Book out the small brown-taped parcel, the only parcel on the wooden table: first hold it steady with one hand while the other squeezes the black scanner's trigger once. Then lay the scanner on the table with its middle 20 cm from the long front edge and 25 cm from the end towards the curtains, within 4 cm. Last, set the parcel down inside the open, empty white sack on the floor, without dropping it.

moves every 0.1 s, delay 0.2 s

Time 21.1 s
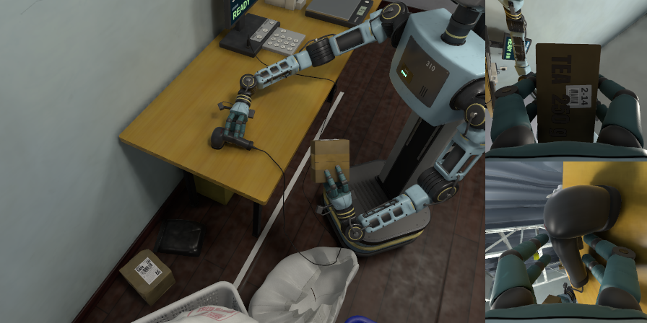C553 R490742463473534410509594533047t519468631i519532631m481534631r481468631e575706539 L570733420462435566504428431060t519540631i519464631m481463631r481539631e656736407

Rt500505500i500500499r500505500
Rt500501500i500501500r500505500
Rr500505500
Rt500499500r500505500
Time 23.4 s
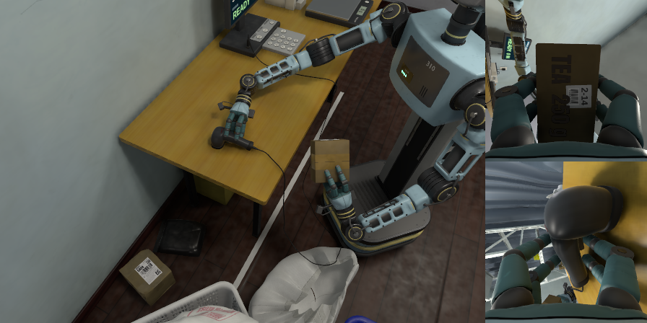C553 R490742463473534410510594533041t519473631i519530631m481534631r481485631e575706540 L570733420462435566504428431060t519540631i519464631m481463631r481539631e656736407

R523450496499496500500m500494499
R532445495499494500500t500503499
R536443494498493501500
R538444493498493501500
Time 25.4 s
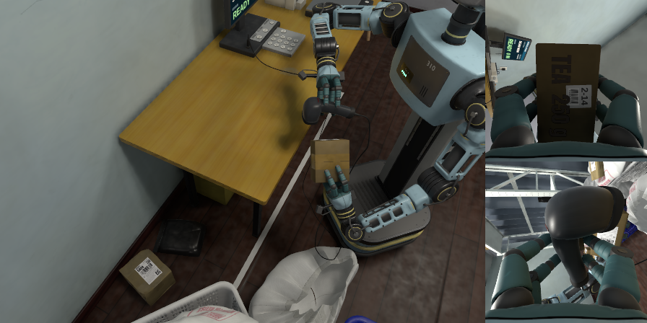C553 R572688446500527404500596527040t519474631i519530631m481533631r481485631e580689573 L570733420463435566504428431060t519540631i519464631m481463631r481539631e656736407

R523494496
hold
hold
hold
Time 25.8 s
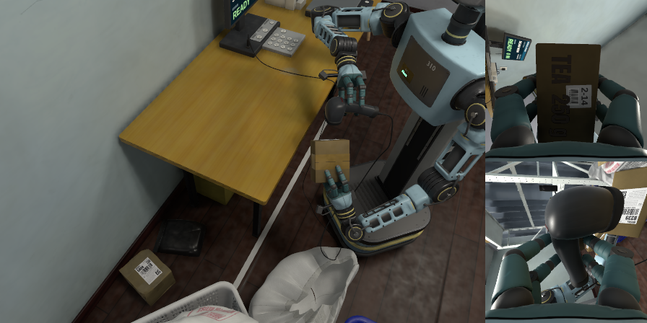C553 R583685444503526403499597526040t519474631i519530631m481533631r481485631e579691571 L570733420462435566504428431060t519540631i519464631m481463631r481539631e656736407

hold
hold
R501500500
hold
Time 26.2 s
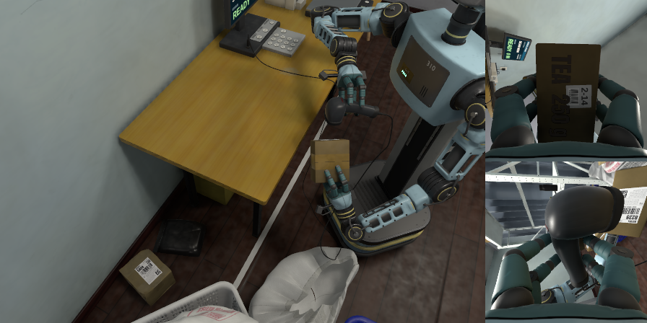C553 R583685444503526403499597526040t519474631i519530631m481533631r481485631e579691571 L570733420462435566504428431060t519540631i519464631m481463631r481539631e656736407

hold
hold
hold
hold
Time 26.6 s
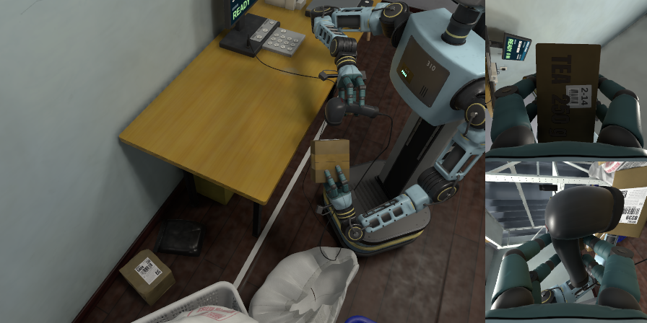C553 R583685444503526403499597526040t519474631i519530631m481533631r481485631e579691571 L570733420462435566504428431060t519540631i519464631m481463631r481539631e656736407

hold
hold
hold
hold
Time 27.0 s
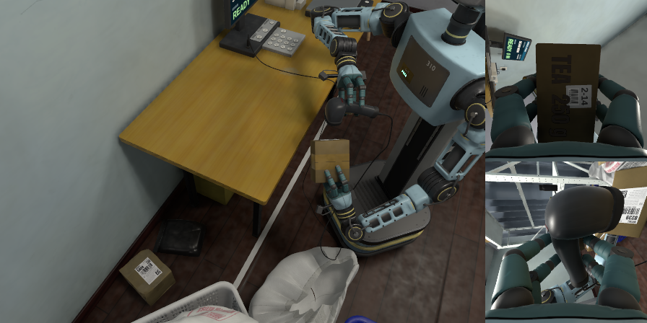C553 R583685444503526403499597526040t519474631i519530631m481533631r481485631e579691571 L570733420462435566504428431060t519540631i519464631m481463631r481539631e656736407

hold
hold
hold
hold
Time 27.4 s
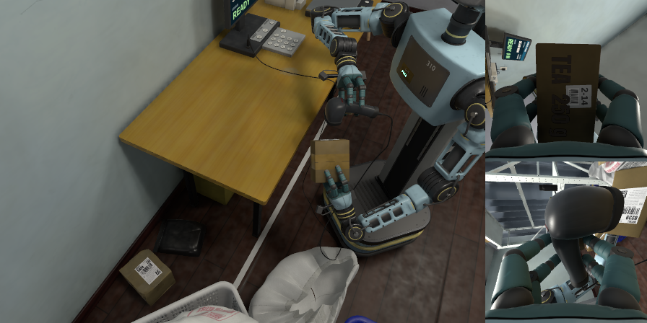C553 R583685444503526403499597526040t519474631i519530631m481533631r481485631e579691571 L570733420462435566504428431060t519540631i519464631m481463631r481539631e656736407

Rt500504499i500491498m500491499r500508497
Rt500509498i500484496m500484497r500514494
Rt500513496i500477493m500478494r500520491
hold
Rm500478495
Ri500479494
hold
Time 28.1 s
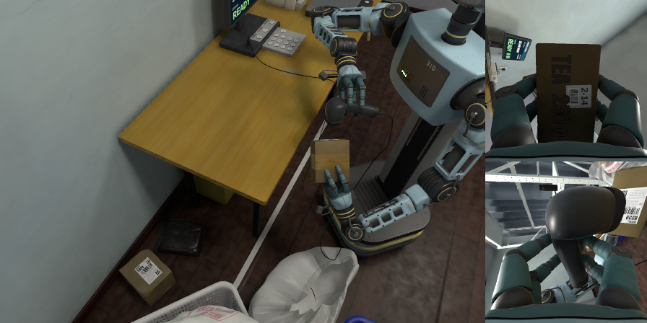C553 R583685444503526403499597526036t519475630i519528630m481532631r481486631e579691571 L570733420462435566504428431060t519540631i519464631m481463631r481539631e656736407

Rt500514496i500476493m500475493r500523489
Rt500518494i500470489m500469490r500528485
Rt500519494i500469489m500468489r500529484
Rm500467489
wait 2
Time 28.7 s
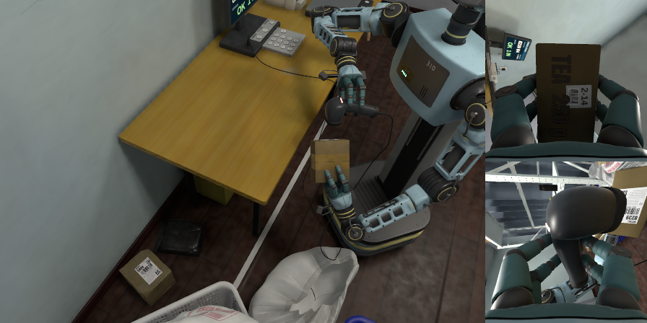C553 R583685444503526403499597526034t519476630i519527630m481532631r481487630e579691571 L570733420462435566504428431060t519540631i519464631m481463631r481539631e656736407

R484509508501501500500t500513496i500477493m500475493r500521490
R466519516501503500500t500510497i500483495m500480495r500517492
R452526523501505500500t500507499i500486497m500484497r500513495
R449528525501505500500t500505499i500488497m500487497r500510496
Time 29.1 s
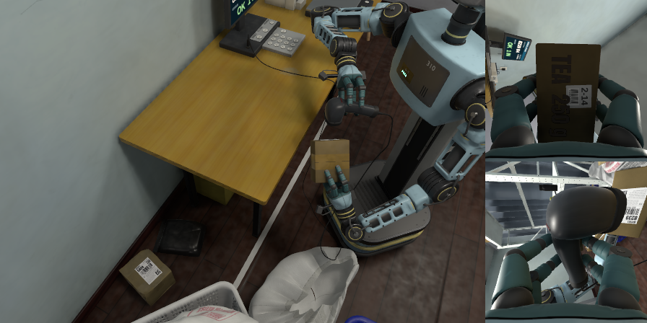C553 R580687445502526404499596526035t519476630i519527630m481532631r481487631e581690573 L570733420462435566504428431060t519540631i519464631m481463631r481539631e656736407

R449528525502505500500t500504499i500490498m500489498r500509497
R449528525502505500500i500491498m500491499r500508497
R448528525502505501500t500504499i500492498m500492499r500507497
R448528524502505501500t500503500m500493499r500507498
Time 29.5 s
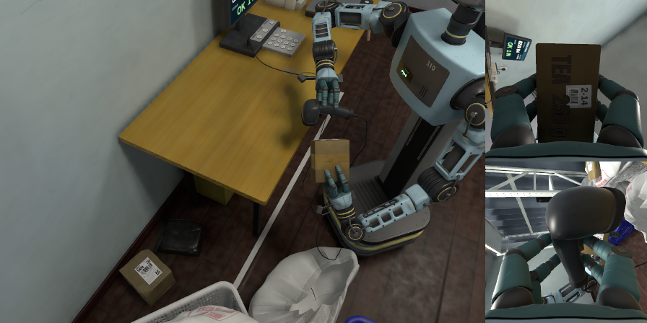C553 R562697453497528404501596528038t519475631i519529631m481532631r481485631e586690580 L570733420462435566504428431060t519540631i519464631m481463631r481539631e656736407

R449528524502505501500i500492499m500494499r500506498
R449528524502506500500
R450527524502506500500i500493499m500495499
R449527524502506500500
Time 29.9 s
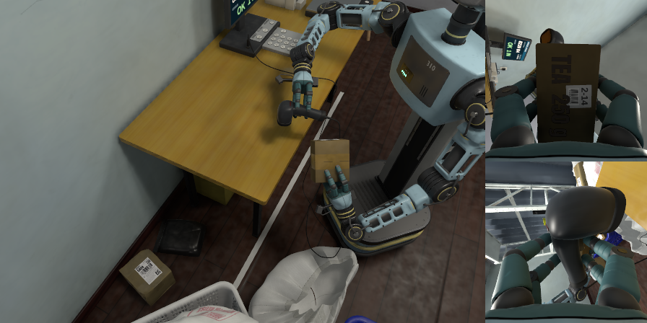C553 R544707462492530405503595530040t519474631i519530631m481532631r481485631e588694580 L570733420462435566504428431060t519540631i519464631m481463631r481539631e656736407

R449527524502505500500t499503499
R449528524502505500500
R449528524502506501500t500502499
R450528523502506501500
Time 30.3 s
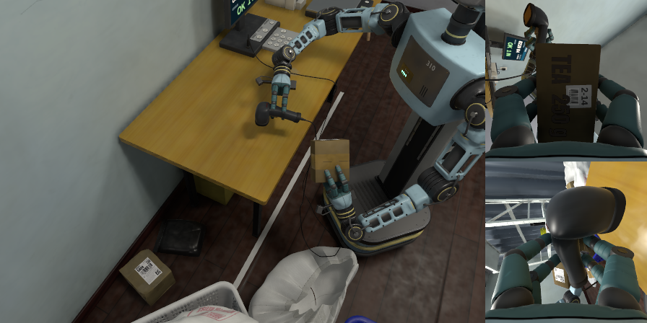C553 R526717471487532406505595531040t519474631i519530631m481532631r481485631e587699576 L570733420462435566504428431060t519540631i519464631m481463631r481539631e656736407

R454529522502505501500
R459530519502504500500
R472534512
R485537506501503500500
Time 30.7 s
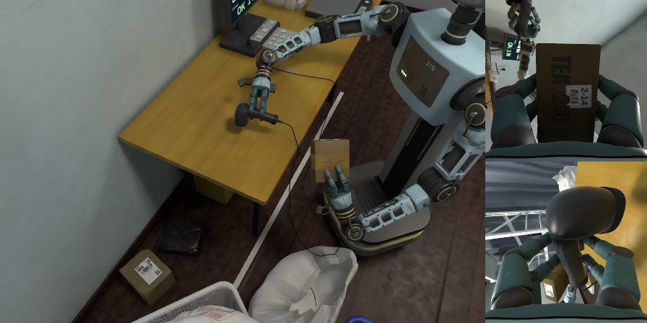C553 R508727479481533408507594532040t519474631i519530631m481533631r481485631e584703568 L570733420462435566504428431060t519540631i519464631m481463631r481539631e656736407

R496533502
R500524500t500502500i500495499m500496500r500504499
R501513500t500501500i500498500m500499500r500501500
Rt500499500i500501500m500501500r500499500
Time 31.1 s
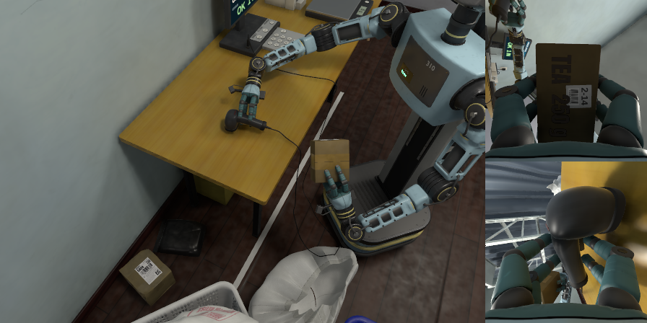C553 R502739482479534408508594533040t519474631i519530631m481532631r481485631e583707563 L570733420462435566504428431060t519540631i519464631m481463631r481539631e656736407

Rt500497500i500503500m500503500r500497500
Rt500495500i500505500m500505500r500495500
Rt500489500i500511500m500512500r500477499
Rt500491500i500507500m500509500r500479500
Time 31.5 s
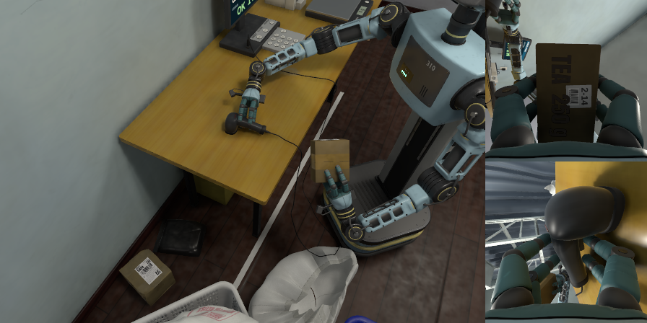C553 R502742482478534408508594533044t519472631i519532631m481535631r481483631e583708562 L570733420462435566504428431060t519540631i519464631m481463631r481539631e656736407

Ri500503500m500503500r500485499
R502500500m500503500
Ri500499500r500498500
hold
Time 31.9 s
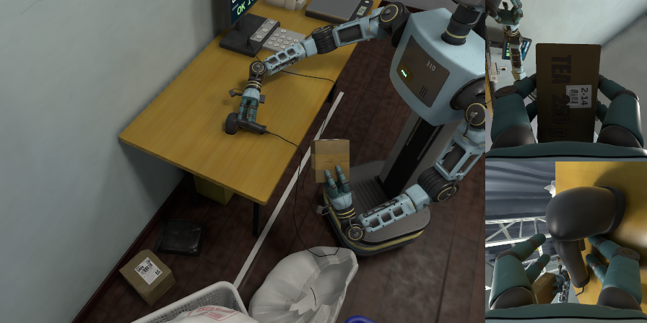C553 R502742481478534408508594533060t519462631i519539631m481539631r481463631e583707562 L570733420462435566504428431060t519540631i519464631m481463631r481539631e656736407

Rm500504500
Rm500505500
hold
Rm500506500
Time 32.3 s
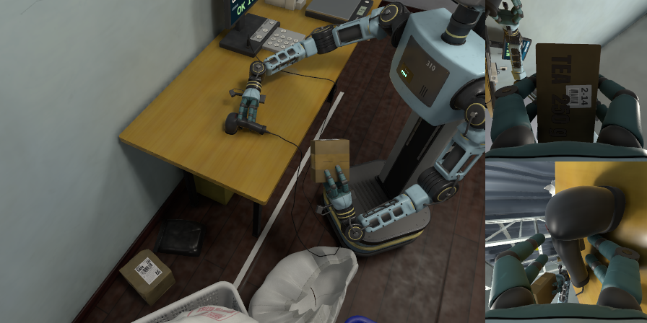C553 R502742482478534409508594533060t519462631i519539631m481539631r481462631e583707562 L570733420462435566504428431060t519540631i519464631m481463631r481539631e656736407

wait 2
Rm500507500
R501500502 L501499499499500500500
R503499511 L503497494493499497500
R506499523m500508500 L505495488486498495500
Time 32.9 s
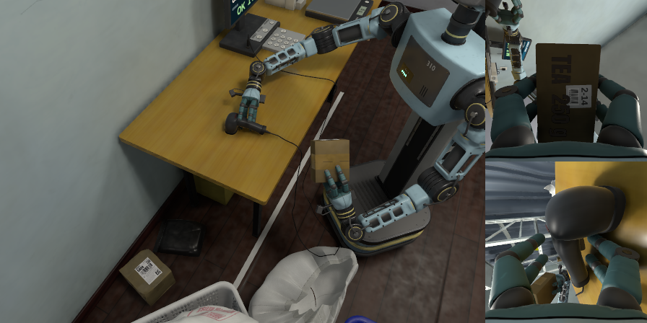C553 R502742482478534408508594533060t519462631i519539631m481539631r481462631e583707562 L570733420462435566504428431060t519540631i519464631m481463631r481539631e656736407

R508499531 L507494484481497493500
R510498534 L508494482479497492500
R513491528m500508500 L507495482479497492500
R518482520 L507494482479497492500
